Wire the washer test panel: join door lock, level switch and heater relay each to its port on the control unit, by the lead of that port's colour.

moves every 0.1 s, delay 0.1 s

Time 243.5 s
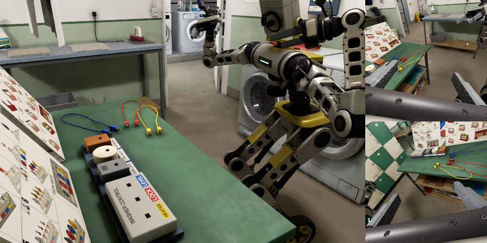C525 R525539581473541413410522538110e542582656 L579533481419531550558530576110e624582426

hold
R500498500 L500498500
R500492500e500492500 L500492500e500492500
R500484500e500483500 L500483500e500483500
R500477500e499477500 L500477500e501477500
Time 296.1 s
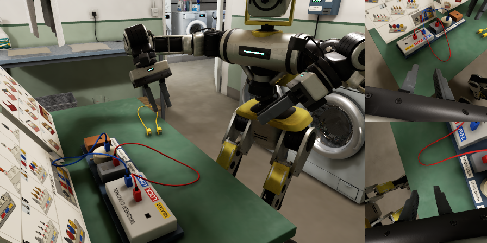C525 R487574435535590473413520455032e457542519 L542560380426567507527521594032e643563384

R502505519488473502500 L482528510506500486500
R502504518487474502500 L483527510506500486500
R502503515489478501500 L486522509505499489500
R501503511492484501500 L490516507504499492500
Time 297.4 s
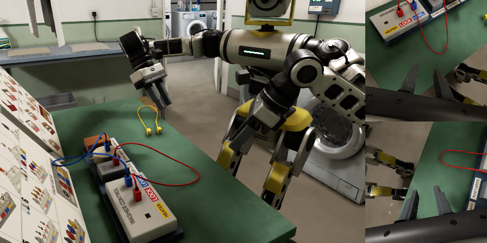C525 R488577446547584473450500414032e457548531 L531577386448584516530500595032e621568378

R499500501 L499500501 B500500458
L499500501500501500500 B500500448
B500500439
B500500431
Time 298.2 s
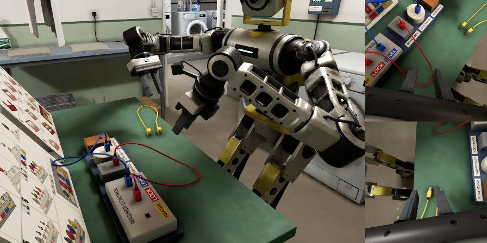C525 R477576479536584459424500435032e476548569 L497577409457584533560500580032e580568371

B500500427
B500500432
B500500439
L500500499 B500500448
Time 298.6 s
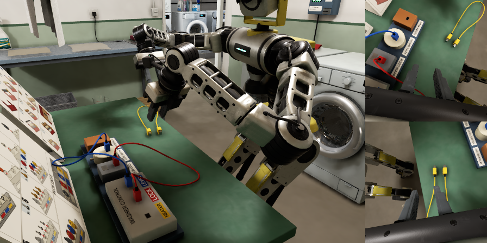C525 R476576502526584452412500453032e495548590 L480577429465584541576500565032e553568374

R500500499 B500500459
B500500471
L501500499 B500500483
R499500499
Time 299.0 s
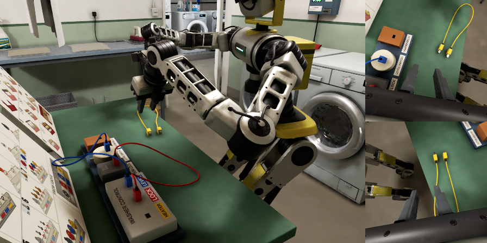C525 R478577515519584449406500465032e508548600 L473577442471584546584500554032e538568379

hold
L500500499
hold
hold
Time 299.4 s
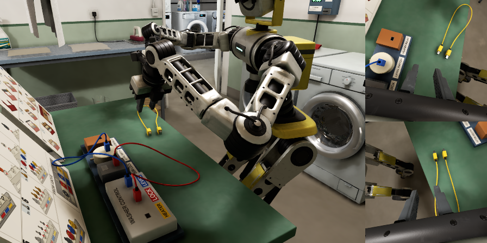C525 R478577516519584449406500466032e509548601 L472577443471584546584500554032e537568379

R498501503498500499500 L500493511498500499500
R495502506496500499500 L500485524496501497500
R492504510494501498500 L500481539492502495500
R491505511493501497500 L501483547488503493500e449471535
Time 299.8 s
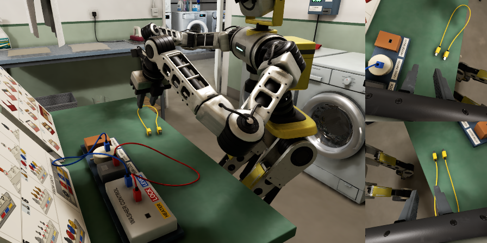C525 R477577517519582447406500466032e510549602 L472574447473586544585500553032e531566382

R489505513492501497500 L505496548482505490500e452459536
R489505513492501498500 L508513542477506488500e459457539
R490504512492501498500 L509527532475506487500e467463541
R490504512492501497500 L509536522474506487500e474466541
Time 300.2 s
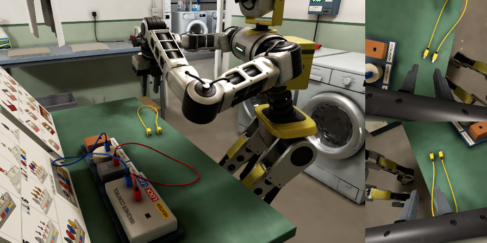C525 R473579522522575438405500467032e513551604 L474572467488597522588500547032e511552398

R489505513492501497500 L508541514474506488500e479471542
R489504513492500498500e502504501 L508541510474506489500e483476547
R490504513492500498500e503506501 L507541508474507489500e486481553
R490504512492501497500 L505538507475506490500e489488558
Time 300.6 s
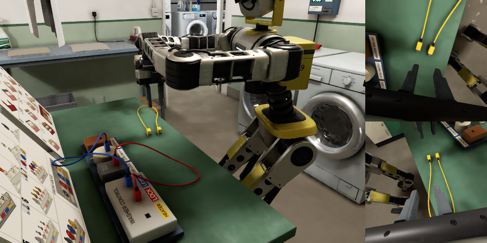C525 R468581527524566429405500468032e515553605 L478589474507598483592500539032e501539416

R491504510493501498500 L503529505480505493500e494493550
R494503507495501499500 L502519503487503496500e498496535
R497502504 L501510501494502498500e500498517
L500503500
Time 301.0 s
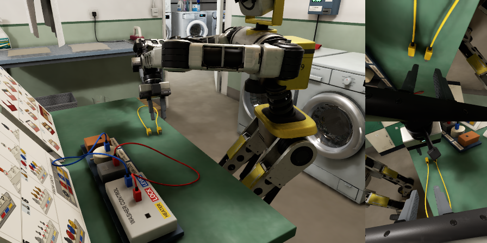C525 R464582532525558422405500469032e516556605 L479602476516588454595500532032e498535437

L500500500500500500500
hold
hold
L500514500e500501504
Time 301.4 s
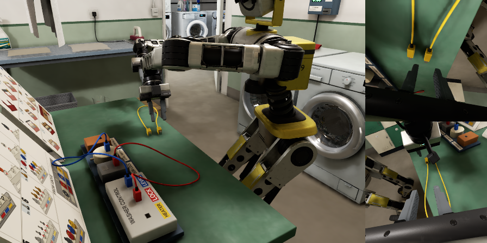C525 R464582532525557422405500470032e516556605 L479602476516587453595500532032e498535439

L500527499e500505506
R500500500 L500528499e500508505
L500521500e500509503
L500511500e500507501
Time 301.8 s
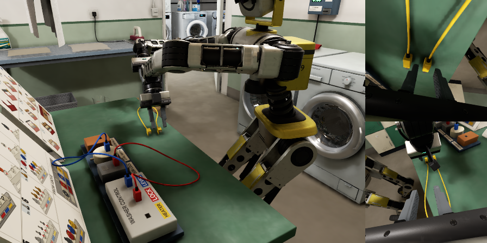C525 R464582532525557422405500470032e516556605 L479611476516587453595500532032e498537441

hold
hold
L500499500500500500468
hold
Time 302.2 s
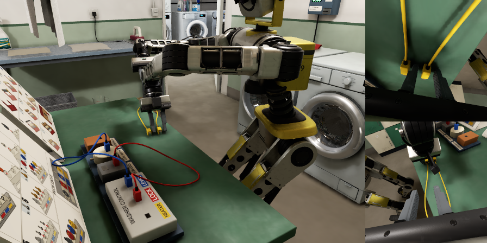C525 R464582532525558422405500470032e516556605 L479614476516587453595500532032e498539441

hold
hold
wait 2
R491504492 L500490500
R481508483500499499500 L499479499501500500500
